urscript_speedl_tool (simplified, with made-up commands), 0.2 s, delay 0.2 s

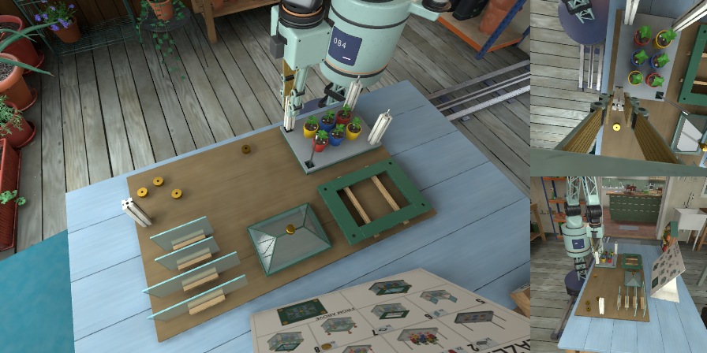R 68 544 547, 0 100 0, 39 0 -92, 23. Base. Camera 680, -1 86 50, 100 1 0

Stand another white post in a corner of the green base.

speedl(in_tool([0.001, 0.000, 0.032, 0.00, 0.00, 0.00]), a=5)
rq_move(230)
set_base([0.000, 0.000, 0.00])
